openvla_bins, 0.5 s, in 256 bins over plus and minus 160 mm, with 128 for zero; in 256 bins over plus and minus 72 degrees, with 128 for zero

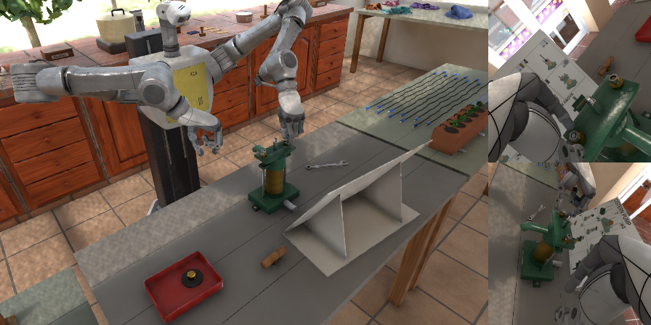R -103 -35 935, 2 82 57, 98 -12 13, 11, tips 15 31 134, 16 70 135, 7 47 80, -11 43 71. L 138 -78 1057, 2 82 58, -26 -55 79, 11, tips 15 -31 134, 16 -70 135, 7 -47 78, -11 -44 71. Base. Camera 765, -3 -82 -57

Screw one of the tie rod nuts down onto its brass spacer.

128 128 128 128 128 128 28 128 128 128 128 128 128 128 128 128 128 128 128 128 129 128 125 43 68 28 128 128 128 128 128 128 128 128 128 128 128 128 128 128 128
